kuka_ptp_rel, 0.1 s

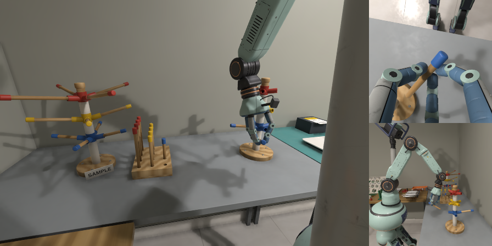R joints -4 22 118 -11 54 -58, 329 -9 158, -33 -16 -93, 29 92 -26, 12, tips 0 -14 148, 11 11 147, -8 9 148. Torso joints 285. Base. Camera -135 335 401, 93 -16 -33, -18 -98 -2

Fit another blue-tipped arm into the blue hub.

PTP_REL {A1 -0.49, A2 -0.44, A3 2.11, A4 -8.75, A5 -0.90, A6 2.54}
GRIP(0.0)
